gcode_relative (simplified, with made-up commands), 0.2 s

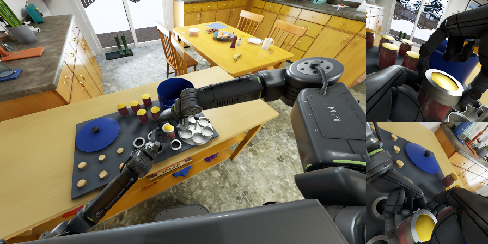R 458 16 127, -1 -2 -100, 48 88 -2, 48, tips 11 9 104, 20 69 105, 5 70 105, -8 36 47, -19 35 42. L 458 17 82, 39 -80 -46, -90 -44 0, 48, tips 12 -9 105, 20 -69 105, 5 -69 105, -8 -34 51, -17 -33 46. Base. Camera 128 -9 583, 61 -8 -79, -12 -99 0

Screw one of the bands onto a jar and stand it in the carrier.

T1 G91 G1 X0.7 Y0.9 Z-0.4 A0.2 B-0.6 C-23.0 S33.5
T2 G91 G1 X-1.1 Y0.0 Z0.1 A0.1 B-0.2 C13.8 S33.3
T2 M100 (thumb) -0.6 8.0 1.1
T2 M100 (index) 0.5 -3.8 0.1
T2 M100 (middle) 0.0 -4.1 0.8
T2 M100 (ring) 0.0 0.0 -1.0
